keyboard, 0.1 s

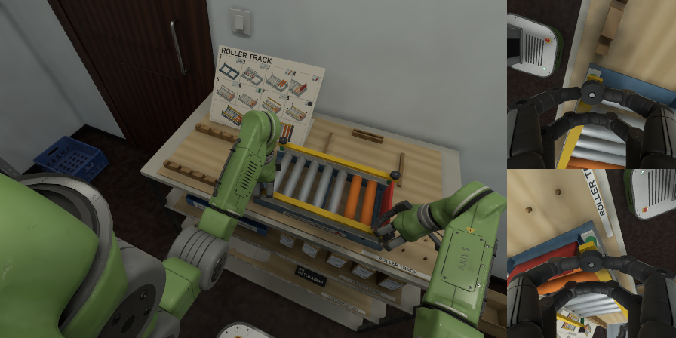R 351 644 291, -24 94 25, -73 0 -68, 22, tips 19 -19 131, 18 19 130, -18 5 130, -18 -5 129. L 36 649 427, 9 100 -1, 12 0 99, 22, tips 18 19 130, 18 -19 130, -18 -6 129, -18 4 129. Base. Head 24 52. Camera 1623, 0 79 61, 100 0 0

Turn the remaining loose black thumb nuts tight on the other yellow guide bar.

R> d1 w1 e4 x15 L> f1 e3 x15
